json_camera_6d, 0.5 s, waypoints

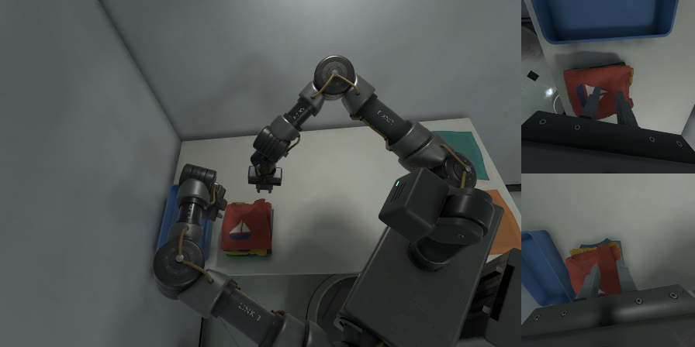R 14 57 1035, -1 52 86, 100 6 -2, 30. L -139 130 998, 17 41 90, 28 -89 35, 27. Base. Camera 1074, -14 -55 -83
{"right": {"position": [0.014, 0.057, 1.035], "rotation": [0.064, -0.855, 0.515, 0.998, 0.062, -0.022], "gripper": 0.030}, "left": {"position": [-0.139, 0.130, 0.998], "rotation": [-0.945, -0.194, 0.264, 0.281, -0.893, 0.352], "gripper": 0.027}, "base": [0.000, 0.000, 0.000]}

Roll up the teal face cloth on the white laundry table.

{"right": {"position": [-0.028, 0.036, 1.060], "rotation": [0.073, -0.846, 0.528, 0.997, 0.049, -0.059], "gripper": 0.030}, "left": {"position": [-0.117, 0.136, 0.993], "rotation": [-0.944, 0.326, -0.054, -0.315, -0.836, 0.449], "gripper": 0.027}, "base": [0.000, 0.000, 0.000]}
